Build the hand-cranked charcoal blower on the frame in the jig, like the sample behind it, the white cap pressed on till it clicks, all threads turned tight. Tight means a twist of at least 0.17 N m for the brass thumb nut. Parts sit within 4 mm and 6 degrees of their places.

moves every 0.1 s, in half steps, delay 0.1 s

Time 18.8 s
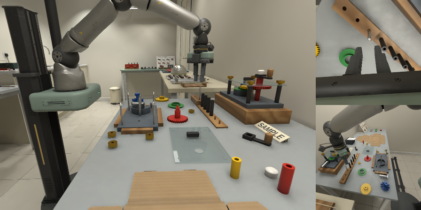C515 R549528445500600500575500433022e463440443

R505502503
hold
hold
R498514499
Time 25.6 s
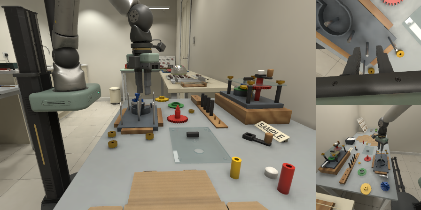C515 R489529390500600500574500433028e425416424

R587504562
R587506562
R585506561
R585506561
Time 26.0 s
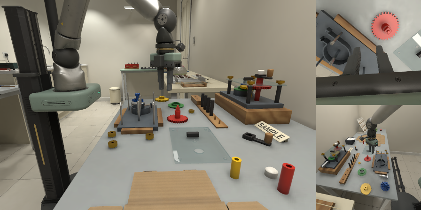C515 R508529404500600500574500433028e436421427

R587506562e553536511
R587504562
R585504561
R584506563
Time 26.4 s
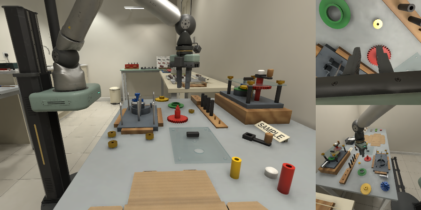C515 R527530417500600500574500433028e448429430

R581510559
R575512554
R557516541
R537518528
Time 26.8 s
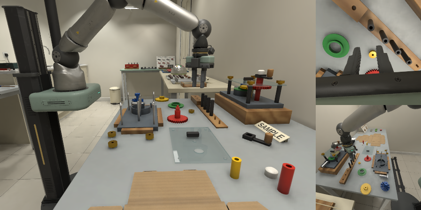C515 R545532430500600500574500433028e461440436

R518512512
R507504504
hold
hold
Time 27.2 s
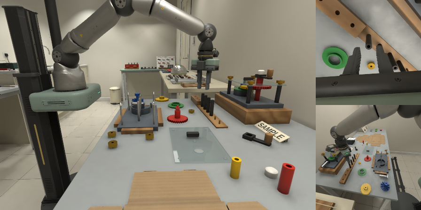C515 R551534434500600500574500433028e465445438

R500516500
R501532498
R501542498
R500542500
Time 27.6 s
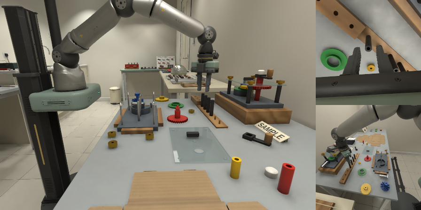C515 R551538434500600500574500433028e466447437

R500538500
R500530500
R500518500
R500506500
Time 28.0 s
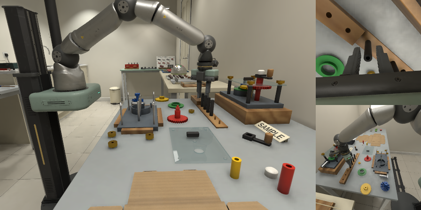C515 R551546434500600500574500433028e468450437

hold
R500498500500500500472
hold
R500500500
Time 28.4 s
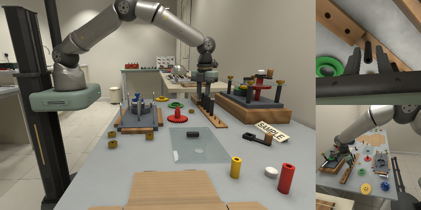C515 R551547434500600500574500433013e468451437

hold
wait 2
R500482500
R498462499
R488438498
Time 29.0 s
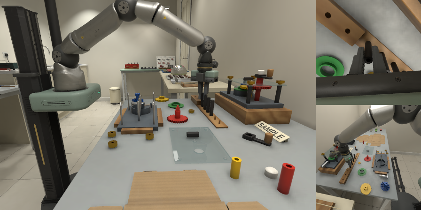C515 R551546434500600500575500433013e468450437

R473428494
R445436488
R416454483
R402466479
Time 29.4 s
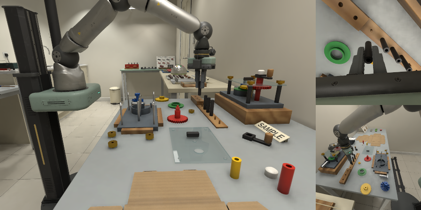C515 R544532433500600500575500433013e460439437

R400472478
R400474478
R398474477
R398474477
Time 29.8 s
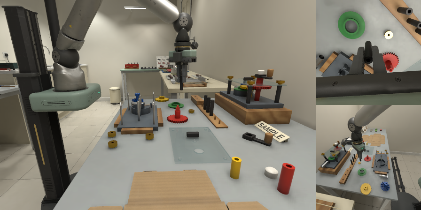C515 R522525428501600500575499433013e443422436

R400474478
R400478478
R398482477
R396488476
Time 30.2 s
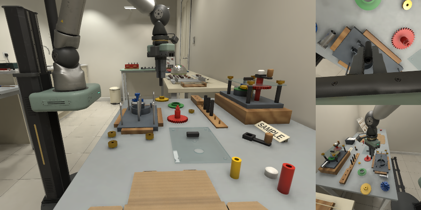C515 R499519423501600500575499433013e425411438

R398496477
R404506479
R415514480
R439520486
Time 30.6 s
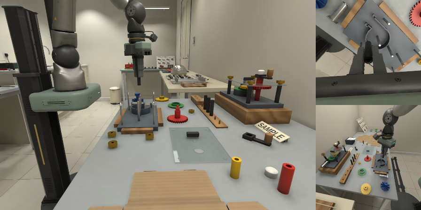C515 R477519418501600500575500433013e409405444

R467522493
R488516498
R497506498
hold
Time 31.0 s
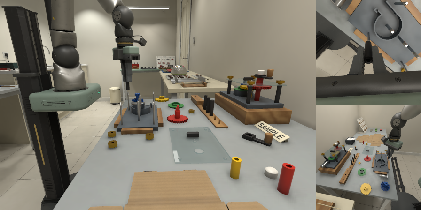C515 R468523416500600500575500433013e406404445

hold
R501506498
R501514498
R501516498
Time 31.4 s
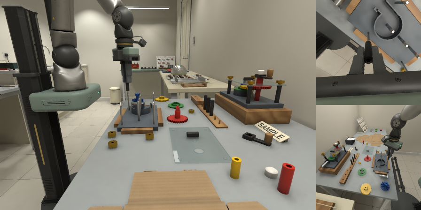C515 R468524416500600500575500433013e407404444

R500514500
hold
hold
hold
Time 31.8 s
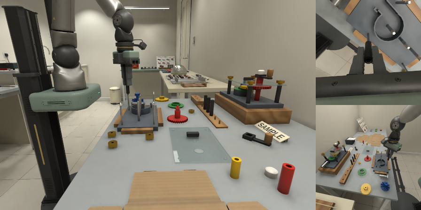C515 R468526416500600500574500433013e408405443

R500514500
R500530500
R500536500
R502538501
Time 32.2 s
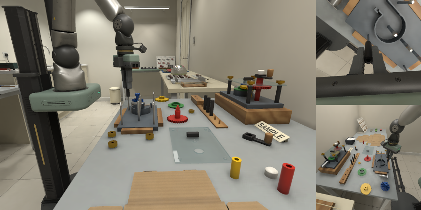C515 R468530416500600500574500433013e410405441

R502540501
R500540500
R500538500
R500536500
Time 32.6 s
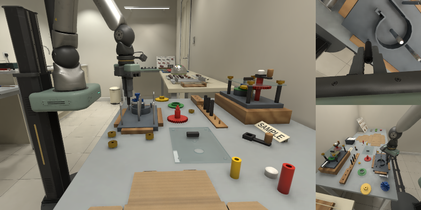C515 R468539416500600500575500433013e416408437

R500528500
R500518500
R500510500
hold
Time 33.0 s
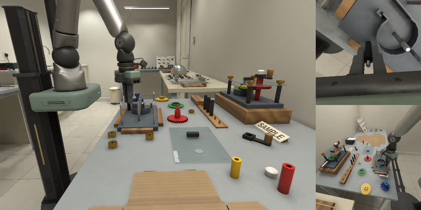C515 R468545416500600500575500433013e421411434

hold
R500502500500500500511
hold
hold
hold
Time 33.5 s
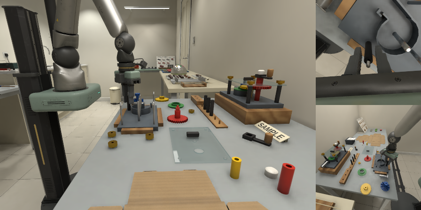C515 R468545416500600500575500433024e421411434

R500490500
R500472500
R500448500
R500424500
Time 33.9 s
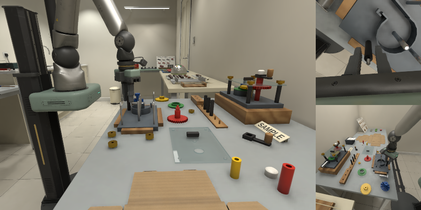C515 R468542416500600500575500433024e419409435

R524424502500502500504
R563448506
R594476509
R604492510
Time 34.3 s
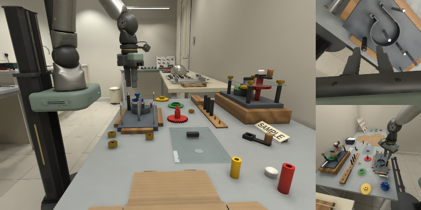C515 R475527416500600500574500433028e413406440

R607498509e565532470
R605502509
R605506509
R606508511
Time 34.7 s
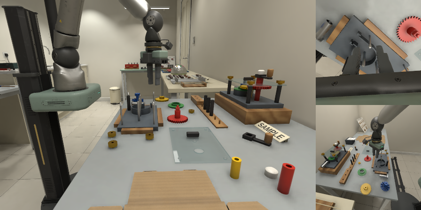C515 R498526418500600500574500433028e427413435

R604510510
R604510510
R606512511
R604512510
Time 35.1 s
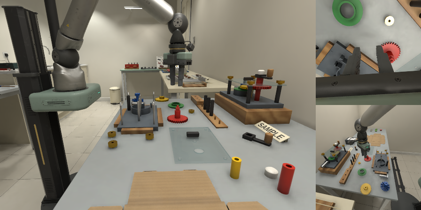C515 R521528421500600500574500433028e444424432

R601514508
R595516510
R576520508
R550520505
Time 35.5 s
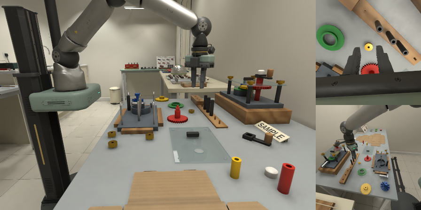C515 R544531423499600500574500433028e460440433

R527514501
R512506500
hold
hold
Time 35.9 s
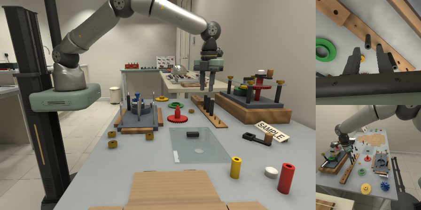C515 R551535423500600500574500433028e466448433

R500516500
R500532500
R500542500
R500542500
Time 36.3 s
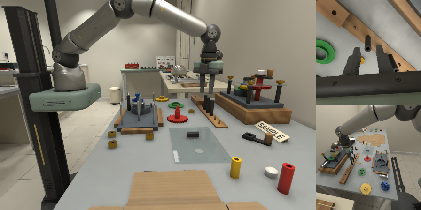C515 R551538423500600500574500433028e466449433

R500538500
R500530500
R500518500500498500500
hold
